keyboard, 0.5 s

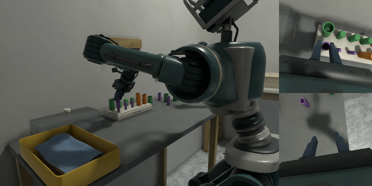R 345 162 1210, -18 97 17, 69 0 73, 47. L -123 227 1003, -41 83 38, 68 0 73, 21. Base. Camera 345, 0 20 98, 100 2 0

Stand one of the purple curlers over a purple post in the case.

L> f11 x5
